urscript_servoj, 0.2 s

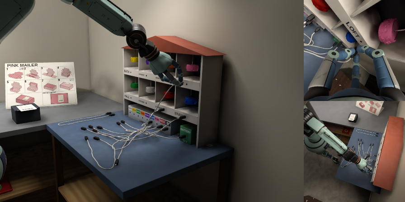R joints 17 30 87 27 12 28, 695 -188 270, 70 -13 -71, 22 -90 38, 10, tips 0 -6 145, 13 7 147, -10 13 147. Torso joints 288. Base. Camera -17 -975 454, 58 78 -24, 80 -59 1
servoj([0.2885, 0.5299, 1.5194, 0.4752, 0.2125, 0.4916])
rq_move(238)
set_thumb([0.000, -0.006, 0.145])
set_index([0.013, 0.007, 0.147])
set_middle([-0.010, 0.013, 0.147])
set_torso([0.288])
set_base([0.000, 0.000, 0.0000])

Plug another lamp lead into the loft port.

servoj([0.3098, 0.5393, 1.5196, 0.8389, 0.2237, 0.1110])
rq_move(255)
set_thumb([0.000, 0.005, 0.138])
set_middle([0.002, -0.005, 0.137])
set_base([0.000, 0.000, 0.0003])
